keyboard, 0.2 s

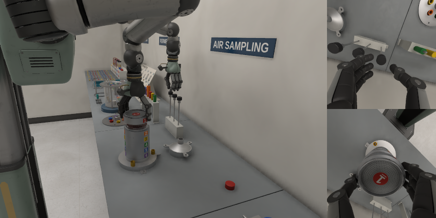R -112 310 836, 1 100 0, -90 1 44, 102, tips 0 -62 145, 23 53 147, 0 58 147, -23 53 147. L 52 273 1195, -1 100 0, -54 -1 84, 37, tips 0 29 145, 23 -27 147, 0 -27 146, -23 -27 147. Base. Camera 527, 1 32 95, 100 -2 0

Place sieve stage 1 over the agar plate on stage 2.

R> d1 s1 x15 L> s1
